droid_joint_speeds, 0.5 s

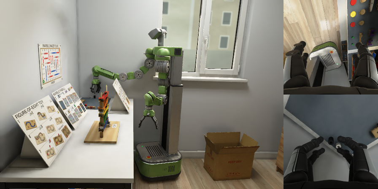R joints 16 42 25 43 48 -135 1, 649 -370 845, 4 -5 -100, 84 54 0, 36, tips 18 -26 147, 18 26 147, -18 25 147, -18 -25 147. L joints 51 -29 31 110 121 146 -133, 246 397 706, 0 0 -100, 91 -41 0, 126, tips 18 74 147, 18 -74 147, -18 -74 147, -18 74 147. Torso joints 605. Base. Camera 736 1978 1350, -25 -94 -22, -97 25 4

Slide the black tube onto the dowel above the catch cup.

[-0.01, -0.02, -0.18, 0.03, -0.21, 0.31, -0.19, 0.71, 0.000, 0.000, 0.000, 0.000, 0.000, 0.000, 0.000, 0.000, 0.000, 0.000, 0.000, 0.000, 0.00, 0.00, 0.00, 0.00, 0.00, 0.00, 0.00, 0.00, 0.000, 0.000, 0.000, 0.000, 0.000, 0.000, 0.000, 0.000, 0.000, 0.000, 0.000, 0.000, 0.000, 0.000, 0.000, 0.000]
